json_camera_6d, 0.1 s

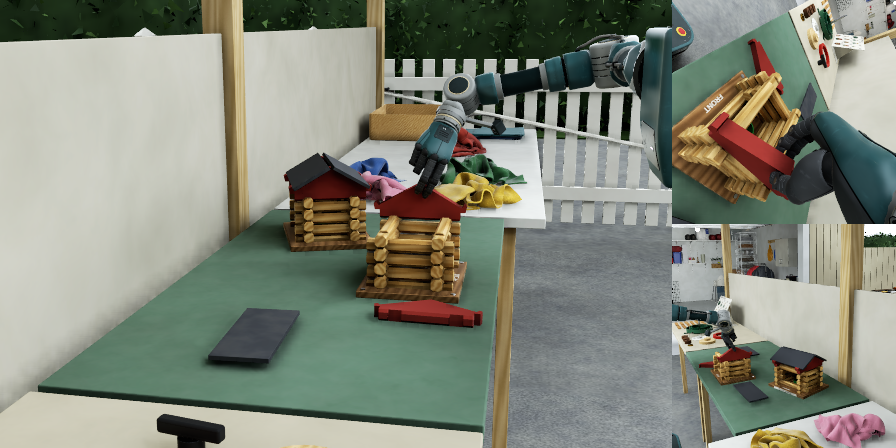R 185 -75 1785, -40 85 34, -20 28 -94, 16, tips 15 31 124, 24 62 125, 6 62 125, -10 42 56, -22 41 51. Base. Camera 524, -1 -97 -23
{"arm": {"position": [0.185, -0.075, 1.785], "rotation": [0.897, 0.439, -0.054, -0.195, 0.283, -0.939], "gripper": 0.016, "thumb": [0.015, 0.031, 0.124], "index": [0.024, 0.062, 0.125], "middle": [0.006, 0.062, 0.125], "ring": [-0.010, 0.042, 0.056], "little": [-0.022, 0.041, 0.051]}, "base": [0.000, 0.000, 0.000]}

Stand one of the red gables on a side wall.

{"arm": {"position": [0.186, -0.071, 1.786], "rotation": [0.897, 0.440, -0.054, -0.195, 0.283, -0.939], "gripper": 0.002, "thumb": [0.017, 0.054, 0.115], "index": [0.022, 0.049, 0.120], "middle": [0.005, 0.049, 0.119], "ring": [-0.011, 0.042, 0.057], "little": [-0.021, 0.041, 0.052]}, "base": [0.000, 0.000, 0.000]}
